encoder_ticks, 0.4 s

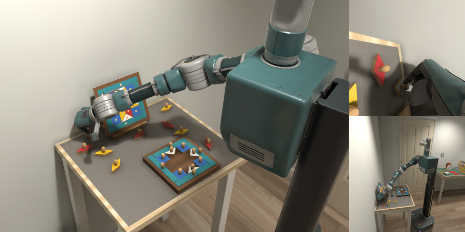R joints 62 7 -92 49 24 -47 38, 708 -4 30, 20 -39 -90, 89 45 0, 3, tips 15 32 124, 16 57 126, 6 44 74, -10 40 66, -21 39 60. Torso joints 818. Camera -163 673 923, 46 -65 -61, -80 -60 3
2753,2124,1003,2601,2323,1517,2475,3,15,32,124,16,57,126,6,44,74,-10,40,66,-21,39,60,818

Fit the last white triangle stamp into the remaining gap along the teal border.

2777,2153,1017,2671,2337,1469,2464,0,16,40,122,17,50,123,6,44,69,-10,40,60,-20,40,55,818
